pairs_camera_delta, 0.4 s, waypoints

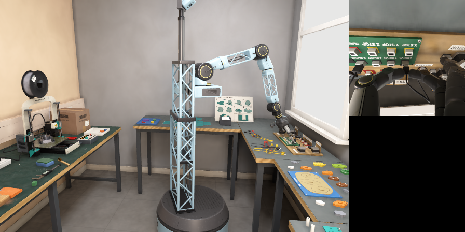R 967 153 2012, 55 82 19, 11 -29 95, 9, tips 0 -18 158, 30 93 177, 0 14 161, -30 93 177. Base. Camera 635, 0 -98 -21

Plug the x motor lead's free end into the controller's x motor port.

position x=+1 y=+1 z=-1 rotation rx=-0.3 ry=+0.2 rz=-0.1 grip=-9 thumb thumb_x=+0 thumb_y=+9 thumb_z=-6 index index_x=+0 index_y=+1 index_z=+0 middle middle_x=+0 middle_y=-15 middle_z=-9 ring ring_x=+0 ring_y=+1 ring_z=+0
